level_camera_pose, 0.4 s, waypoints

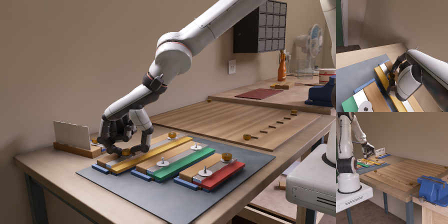R -120 285 699, 1 100 -1, -97 1 23, 6, tips 21 46 154, 28 85 156, 9 63 99, -14 59 88, -31 58 79. Camera 317, -1 24 97, 100 4 0
R470571425501600499403501523006t500500500i500500500m500500500r500500500l500500500

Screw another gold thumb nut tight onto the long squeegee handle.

R470571425501600499403501523013t503495500i496506500m500500499
